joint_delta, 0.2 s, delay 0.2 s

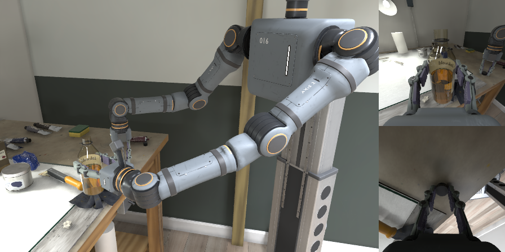R joints 14 33 77 32 -93 -85, 482 -436 922, 0 0 -100, -98 21 0, 28. L joints 42 -14 34 87 -59 76, 669 -141 1102, 34 -94 0, -94 -34 0, 57. Torso joints 873. Camera 812 612 1484, -49 -79 -36, -85 53 0

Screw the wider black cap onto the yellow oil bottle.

R566505535497399429472 L501501498502500499488
